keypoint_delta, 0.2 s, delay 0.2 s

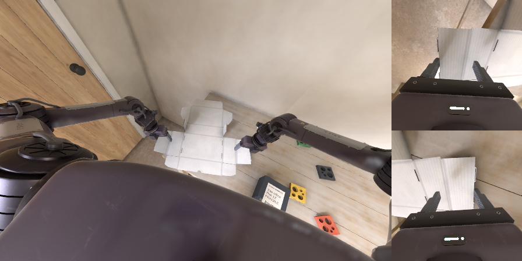R 269 687 276, -21 98 3, 97 21 -14, 82. L -191 687 344, 21 98 -3, 97 -22 -14, 82. Base. Camera 1500, 0 86 51, 100 0 0

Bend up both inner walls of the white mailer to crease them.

R480493503465468504445503507 L522493496533470496553503493 B500500500
